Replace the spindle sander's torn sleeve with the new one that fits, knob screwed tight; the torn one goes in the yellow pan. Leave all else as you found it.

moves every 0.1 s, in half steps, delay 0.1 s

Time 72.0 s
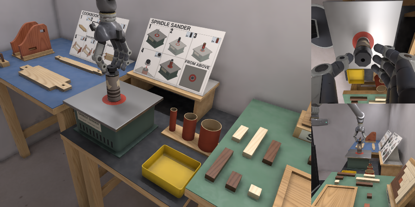C532 R458590465500600500571500570048t500463676i530534678m500535678r470534678e443451397

R500500500500602500500
R498500502500602498500e476488518
R500500502500602498500
R500500498500604500500
R500498500500602500500
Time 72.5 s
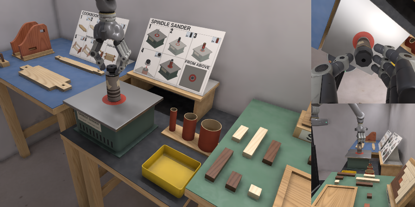C532 R459590465500600500598500479048t500463676i530534678m500535678r470534678e437448403

R500498500500602500500
R500500502500602498500
R500500500500602498500e472494521
R500500500500596500500
R502498500500562500500
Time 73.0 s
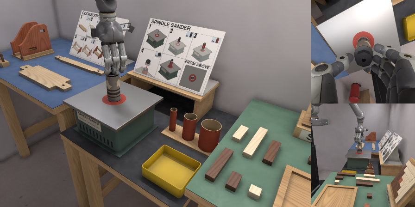C532 R458590466500600500537500407048t500463676i530534678m500535678r470534678e428446409

R500498500500524500500
hold
hold
Rt500504500i500497500m500496500r500497500
R500502502500498500500t500505500i500495500m500495500r500496500
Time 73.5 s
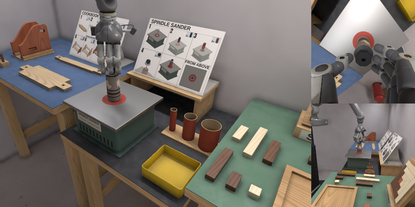C532 R459590465500600500509500400048t500463676i530534678m500535678r470534678e426445411

R500500502500496500500t500505500i500495500m500495500r500496500
Rt500505500i500495500m500495500r500496500
Rt500505500i500495500m500499500r500496500
R500500500500498500500t500505500r500496500
R500500502500492500500t500501500i500499500m500498500r500501501
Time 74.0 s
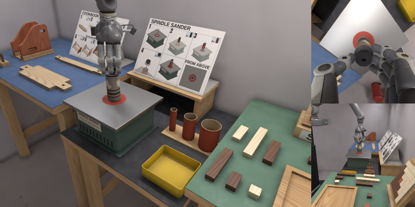C532 R459590466500600500511500401037t500470676i530527678m500531679r470528678e426445411

R500500502500482500500t500508497i500497499m500493498r500498499
R500500500500446500500t500515495i500493498m500489497r500493498
R500500500500410500500t500518493i500491497m500487496r500491497
R500500498500394500500t500515494i500494498m500488497r500494498
R500498496500390500500t500514495i500496499m500485497r500496499e535506469
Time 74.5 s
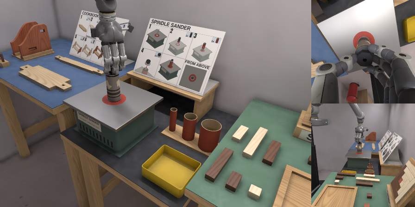C532 R458590466500600500558500418033t500475675i530519676m500532678r470521676e429446409

R502498496502390500500t500512496i500499500m500486497r500499500
R504498498502392500500t500510497i500500501r500500501
R504498498500390500500t500509498i500502501m500488498r500502501
R504500500500390502500t500508498m500490498
R504500500500390502500t500507498i500502501r500502501e535516469
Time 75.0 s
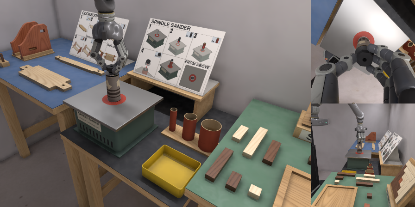C532 R458590465501600500600499509034t500474675i530518676m500531679r470520676e437448402

R504500500502392500500t500506498i500503501m500492498r500503501
R504500500500394500500t500505499
R502500502500394500500t500505499i500503501m500493499r500503501
R502500502500396502500i500502500
R502500500500396502500r500501500e530522477
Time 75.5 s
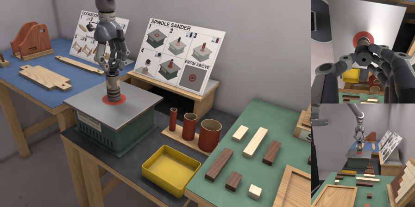C532 R458590465500600500545500590035t500472676i530522677m500530679r470524677e444452396

R502502502500396500500m500494498e533526473
R502502502500400500500
R502500502500400500500
R500500502500400500500t500507498m500493498
R500500502500402500500t500508498i500499500r500499500e518518486
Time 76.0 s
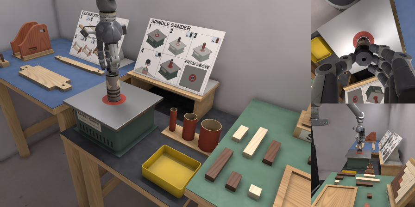C532 R459590465500600500451500587035t500472676i530523677m500530679r470524677e451457390

R500500502500402500500
R500500502500402502500
R500500504500400502500m500492498
R498500504500400500500t500506498
R498500502500402500500m500492498r500501500e513514491
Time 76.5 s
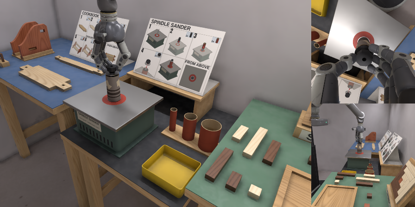C532 R459590465500600500401500511034t500473676i530522677m500531679r470523677e454461387

R498500502500402500500t500505498i500501500m500493498
R498500502500400500500
R498500502500400500500e511516491
R498500502500428500500t500506498i500499500m500492498r500499500e513520487
R500500500500468500500t500508498i500498500m500491498
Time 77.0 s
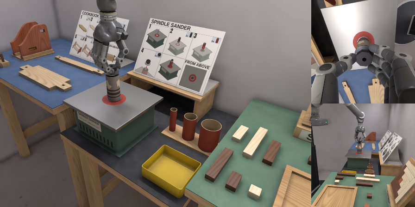C532 R459590466500600500431500428035t500473676i530522677m500531679r470524677e457464385

Rt500509498m500490498r500498500
hold
Rt500507498
Rt500503499m500495499
R498500498t500499500i500501500m500499500r500501500
R498500498500506500500t500498500i500502500m500502500r500503500
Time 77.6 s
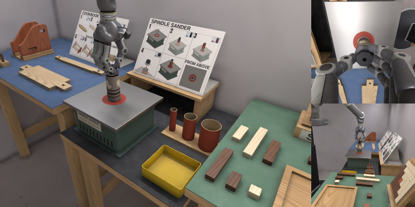C532 R459590466500600500436500423035t500473676i530521677m500531679r470522677e458466384

R498500498500512500500t500497500i500504500m500503500r500504500
R498502498500536500500t500497500i500505500m500504500r500505500e489484509
R498500498500570500500t500492500i500511501m500506500r500508501
R500498500500590500500t500492500m500503500r500508501
R500498500500596500500t500492500i500508501m500499500
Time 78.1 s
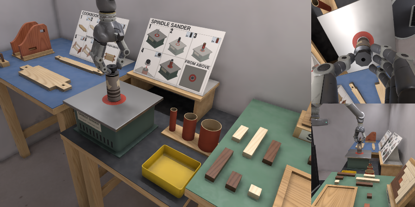C532 R459590465500600500412500453046t500467676i530528678m500537679r470529678e456463386

R502500500500598500500t500497500m500498499
R500500500500598500500t500500499m500498499r500502500
R500500500500598500500t500501500
R500500500500598500500t500501500
R500498498500598500500
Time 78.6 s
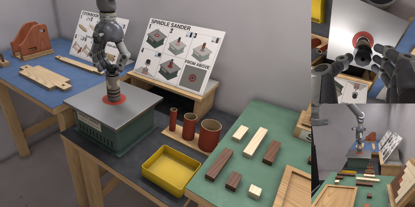C532 R459590465500600500410500543048t500463676i530534678m500535678r470534678e453459389

R498498498500596500500e489488509
R500500500500598500500
R502500500500600500500
R500500500500600500500
R498500498500602500500e482486514
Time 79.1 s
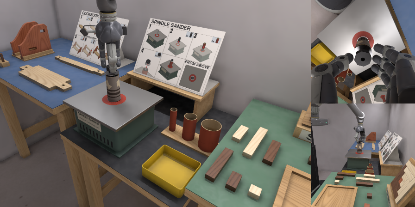C532 R459590465500600500483500598048t500463676i530534678m500535678r470535678e449455393

R498498500500602500500
R500498500500602500500
R500500502500602500500e478488516
R498500500500602500500
R500500498500602500500
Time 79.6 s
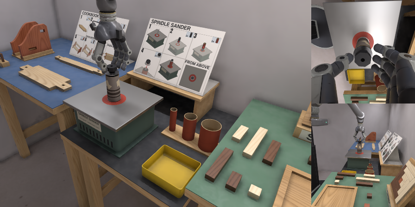C532 R459590465500600500572500569048t500463676i530534678m500535678r470535678e443451397

R500498500500602500500
R500500502500602500500e476488520
R498500500500602500500
R500500500500602498500
R500498500500602498500e474490521
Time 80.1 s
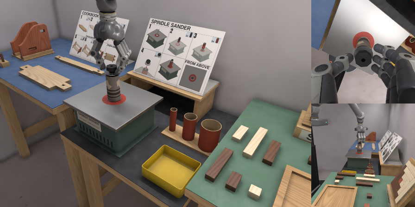C532 R459590465500600500598500478048t500463676i530534678m500535678r470535678e436448403

R500500500500602500500
R500500500500602500500
R500500500500600500500
R500498502500600500500
R500500500500592500500
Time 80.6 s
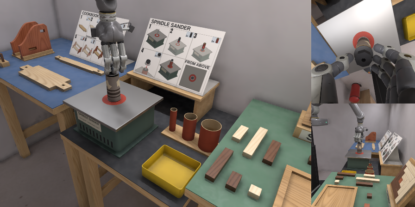C532 R459590465500600500536500407048t500463676i530534678m500535678r470535678e428445410

R502500500500554500500
R500500498498516500500
R500500498
R500500500
Rt500505500i500495500m500495500r500495500
Rm500490500
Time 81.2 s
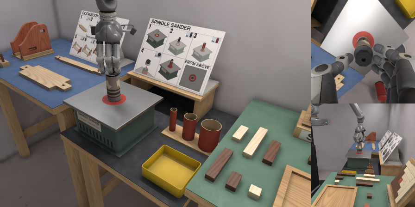C532 R459590466500600500503500400048t500463676i530534678m500535678r470535678e424445413

Rt500505500i500495500m500495500r500495500
Rt500505500i500495500m500499500r500495500
R500500502t500505500i500495500m500501500r500495500
R500500502500498500500t500501500i500499500m500499500r500499500e507500495
R500500502500496500500t500507498i500497499m500494499r500498499
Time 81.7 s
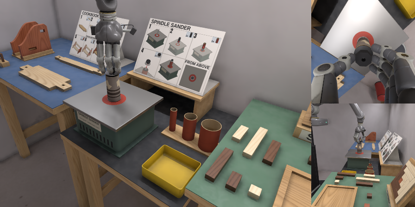C532 R459590466500600500504500400037t500470676i530527678m500531678r470527678e424445413

R500500500500492500500t500515495i500494498m500489498r500494498
R500500502502480500500t500520492i500490497m500486496r500490497
R498500502502446500500t500517494i500493498r500493498
R498500498500414500500i500494499m500484496r500494499
R500498498500402500500t500512496i500498500m500485497r500498500
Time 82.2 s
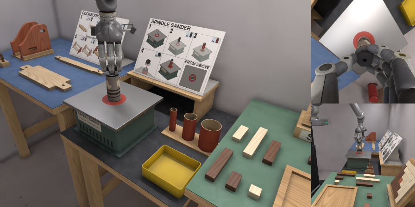C532 R458590466500600500525500403033t500475674i530518676m500532678r470519676e426445411

R500498498502400500500t500510497i500500501m500486498r500500501e533506471
R500498496502400500500t500508498i500503501m500488498r500502501
R502498498500400500500t500506499r500503501
R502500498500400502500t500505499i500504501m500490498r500504501
R502500500502402502500t500504499i500504501m500492498r500504501e537512472
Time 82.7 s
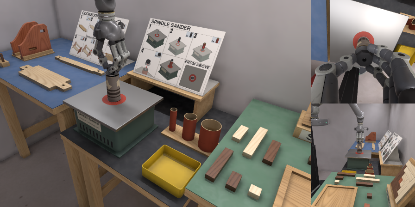C532 R458590466501600499593499464034t500473675i530518676m500531679r470519676e433447405

R502500500502402502500t500503499i500504501r500504501
R502500500500400500500t500502500m500493499
R500500500500400500500t500503499
R500500500500400500500t500506498m500493498e528516477
R500502500500400502500i500499500m500493498r500499500
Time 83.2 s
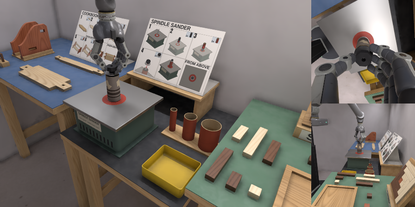C532 R458590465500600500583500555035t500471676i530523677m500530679r470523677e441449399

R502502500500402502500
R502500500500400500500t500507498
R502500500500400500500t500508498
R502500500500400500500m500492498e522518482
R502500500500400500500
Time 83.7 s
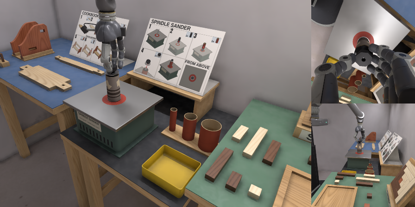C532 R459590465500600500503500600034t500471676i530522677m500529679r470522677e447453394

R502500502500400500500t500507498
R502500502500400500500
R502500502500402500500
R502500502500412500500t500506498m500493498e517516488
R500494502500446500500
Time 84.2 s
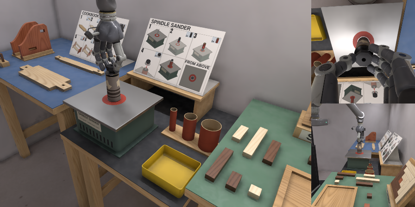C532 R459589465500600500420500560034t500472676i530522677m500530679r470522677e451457389

R500490500
Rm500492498
hold
hold
R502472502500510500500
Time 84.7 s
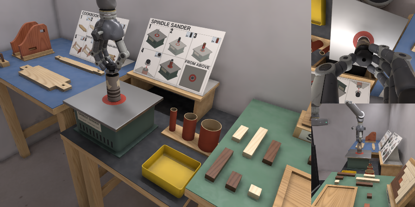C532 R459588465500600500408500539034t500472675i530522677m500530679r470522677e453458388

R510448503500524500500
R546456505500540500500
R582482508500554502500
R603502513500562502500
R605514513500562500500t500506499m500491498e521546514
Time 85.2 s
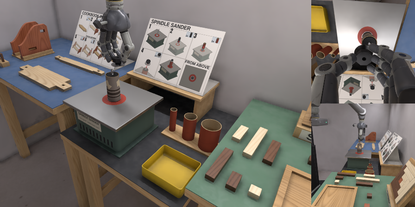C532 R469580466500600500423500564034t500472675i530522677m500530679r470522677e452455386

R596532510500564498500
R582556508500566498500
R556582506500560500500
R526600503500554498500t500505499
R508606501500548498500t500504499m500492498
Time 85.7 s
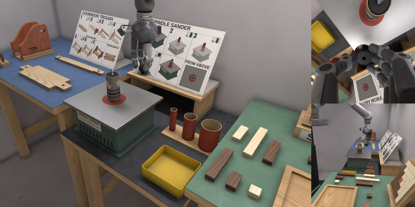C532 R492592469499600500473500596034t500472676i530522677m500530679r470522677e457471393

R500600500500542498500i500501500r500501500e510566523
R498586500500534498500t500503499
R498566500502524498500
R498544500502512498500
R498528498t500505499
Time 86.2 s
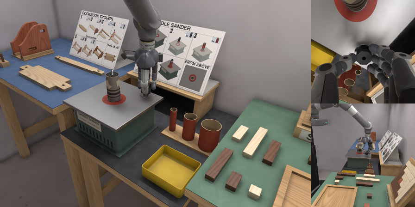C532 R493617469499600499510501600035t500472676i530522677m500530679r470523677e459487399

R500514500t500506498i500499500m500492498r500499500
Rt500507498
Rt500508498i500498500m500492499
R500508500500500500500r500499500
hold
R500500500
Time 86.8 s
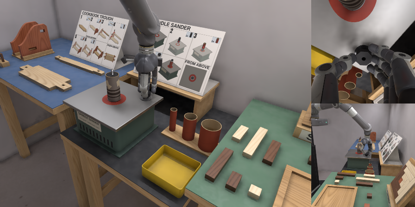C532 R493620469500600500511500599034t500472676i530521677m500529678r470522677e459489400

hold
hold
R500502500
hold
R500500500
hold
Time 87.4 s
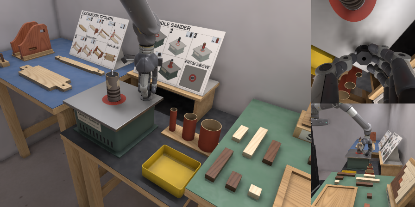C532 R493620469500600500511500599034t500472676i530521677m500530679r470522677e459489399

hold
hold
R498506500t500505499m500492499
R498510500t500502500m500497500
R498508500500502500500t500499500i500501500m500501500r500501500
Rt500498500i500503500m500502500r500503500
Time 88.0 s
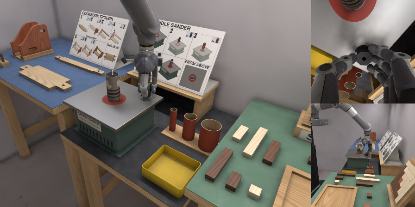C532 R493620469500600500511500599034t500472676i530521677m500530679r470522677e459489399

Rt500496500i500504500m500503500r500504500
R500498502500502500500t500495500i500505500m500504500r500505500
R500474500500504502500t500488500i500515500m500511499r500514500
R498450500501510506500t500482500i500522501m500516499r500521501
R487432493503526514500m500511499
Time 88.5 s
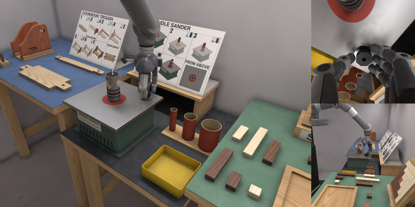C532 R493619469499600500514500599046t500467676i530527677m500536679r470528677e459488399

R474426481506542523500
R460438474509554529500
R449456469513560533500
R443466466519562532500e524470398
R443468466521560528500i500501500e521472388
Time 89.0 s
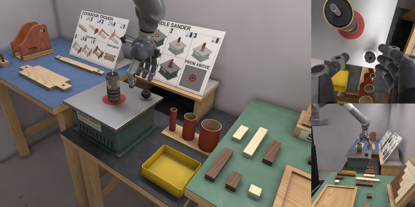C532 R484602464481597512552500586072t500452676i530546678m500547678r470546678e462476385

R443470464524558525500
R445472466524556523500
R445476470526554519500
R446482476527552515500
R449498491525546513500
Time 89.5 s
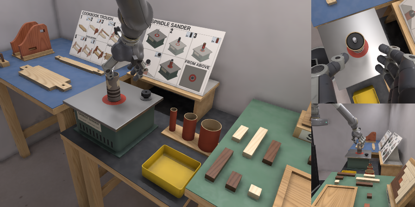C532 R469594456478587545589499546072t500451676i530546678m500547678r470546678e464467357

R455518507521538510500
R467536525514524505500
R482544534
R489544533502502500500
R493534527
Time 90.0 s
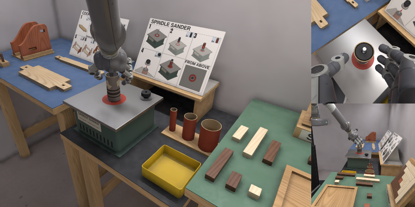C532 R459599460488577562598500519072t500451676i530546678m500547678r470546678e466472352

R497518514
hold
hold
R500500500
Rt500504500i500496500m500496500r500496500
Rt500512500i500488500m500488500r500488500
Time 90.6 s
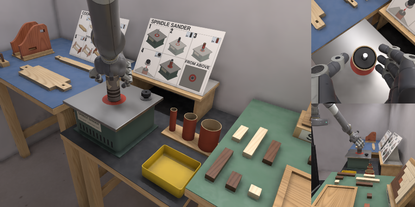C532 R458604464488577562598500519072t500451676i530546678m500547678r470546678e467476356

Rt500512500i500488500m500488500r500488500
Rt500512500i500488500m500488500r500488500
Rt500503500i500498500m500499500r500498500
Rt500509498i500496499m500496499r500496499
Rt500517495i500493498m500490498r500493498
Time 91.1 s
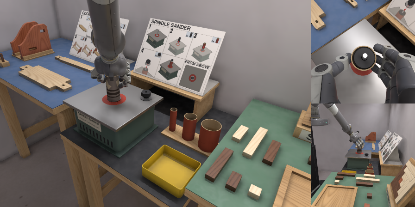C532 R458604464488577562598500519050t500463676i530533678m500536678r470533678e467476356

Rt500524492i500488497m500486497r500488497
R500498500t500521493i500491497m500484496r500490497
R500484500t500523492i500490497m500479495r500486496
R500468500t500523493i500491498r500486497
R500452500r500487497
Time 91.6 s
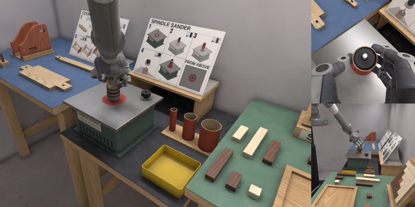C532 R458603464488577562598500519046t500467675i530528676m500537678r470531677e467475356

R500436500
R500416500
R498402500t500521494i500494499m500480496r500488497
R500396498m500481496r500489497
R505400494500502502500t500520494i500495499
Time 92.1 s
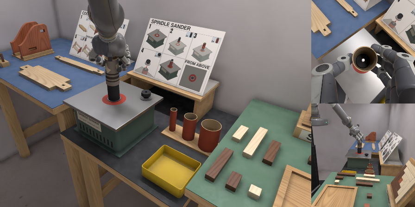C532 R458583464489577562598500519046t500467675i530527677m500537678r470530678e460459352

R523420476500514502500
R541446452500528500500t500519495i500496499m500482496r500490498
R555478435502536500500
R562506426502542500500t500518495
R568518424500544500500r500491497
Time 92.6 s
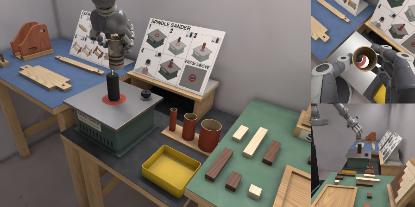C532 R466565454500577563600500500046t500467675i530527677m500537678r470530678e448443342

R566518424500544500500m500483496
R564518424500544500500
R564518424500544500500
R566518426500544500500
R566522426498544500500e493490509
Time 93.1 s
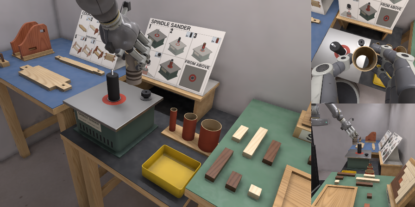C532 R485570433525577558591500459047t500467675i530527677m500537678r470530678e443439335

R564526426498544500500e498494518
R563532430498544498500
R561544434498544498500
R557554437498542500500
R552566445498540500500
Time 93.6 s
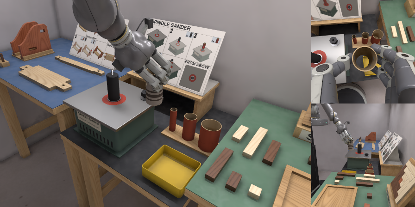C532 R502578413547577543567501426047t500467675i530527677m500537678r470530677e445441337

R543576452498536498500
R534588463498530498500
R527594471500526500500
R518600482500522500500
R511602489498518500500
